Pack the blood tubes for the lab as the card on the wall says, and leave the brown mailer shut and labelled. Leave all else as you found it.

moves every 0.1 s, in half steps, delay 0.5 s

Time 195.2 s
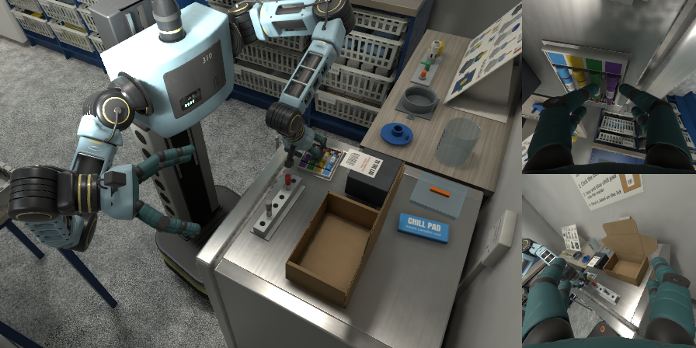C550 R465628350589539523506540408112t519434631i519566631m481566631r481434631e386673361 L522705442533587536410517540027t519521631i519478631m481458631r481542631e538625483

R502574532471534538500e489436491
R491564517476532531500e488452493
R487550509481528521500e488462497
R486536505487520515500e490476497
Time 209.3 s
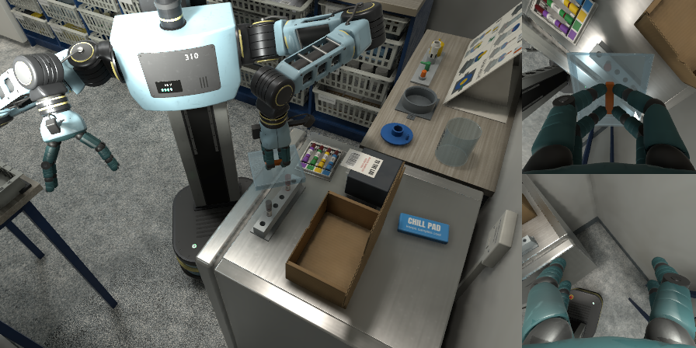C550 R395654382523582447408500461112t519434631i519566631m481566631r481434631e321650431 L489673404501600502519502402006t519512630i519490630m481490631r481512631e547616453

L500500502
hold
hold
hold
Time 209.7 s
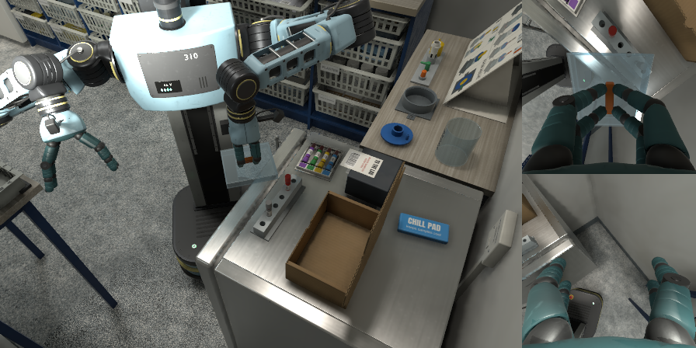C550 R395654382523582447408500460112t519434631i519566631m481566631r481434631e321650431 L481670404500600500520500402006t519512630i519490630m481490631r481512631e542613449

L504500502
Li500523487m500522488r500476487
hold
hold
hold
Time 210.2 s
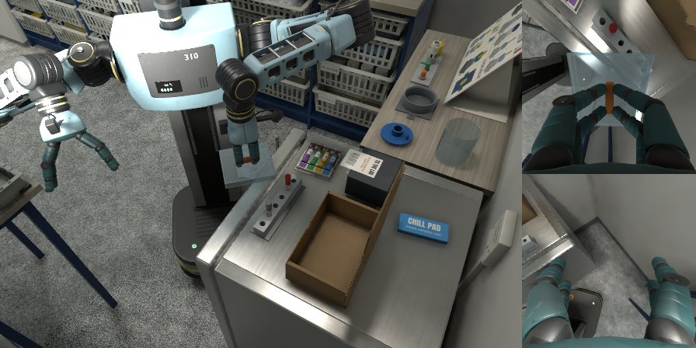C550 R395654382523582447408500460112t519434631i519566631m481566631r481434631e321650431 L480670404500600500520500402006t519512630i519490630m481490631r481512631e542613449

B501499502
B503496510
B506491521
B509486533
B513481543
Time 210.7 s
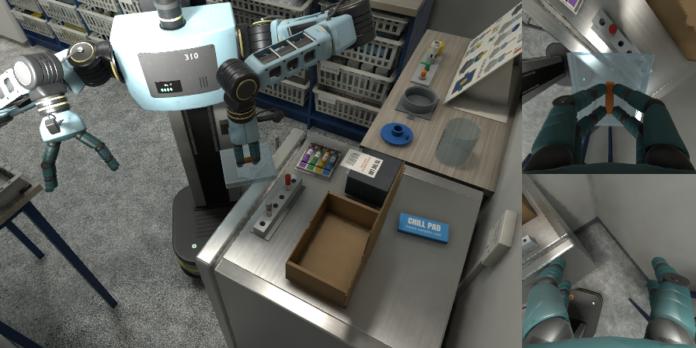C550 R395654382523582447408500460112t519434631i519566631m481566631r481434631e321650431 L481670404500600500520500402006t519512630i519490630m481489631r481512631e543613449

B517477552
B519473561
B521470569
B524468575
